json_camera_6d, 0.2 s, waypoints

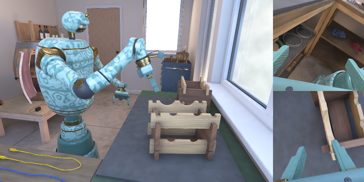R 91 -16 798, 44 86 27, 0 30 -95, 50. L -124 95 1351, 4 62 -78, -97 -16 -18, 110. Base. Camera 487, 1 -95 -30
{"right": {"position": [0.091, -0.016, 0.798], "rotation": [0.900, -0.415, -0.130, 0.000, 0.298, -0.955], "gripper": 0.050}, "left": {"position": [-0.124, 0.095, 1.351], "rotation": [0.240, -0.766, -0.596, -0.970, -0.164, -0.179], "gripper": 0.110}, "base": [0.000, 0.000, 0.000]}

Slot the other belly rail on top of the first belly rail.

{"right": {"position": [0.051, -0.030, 0.820], "rotation": [0.903, -0.409, -0.134, -0.005, 0.301, -0.954], "gripper": 0.050}, "left": {"position": [-0.124, 0.095, 1.351], "rotation": [0.239, -0.765, -0.599, -0.970, -0.158, -0.185], "gripper": 0.110}, "base": [0.000, 0.000, -0.001]}
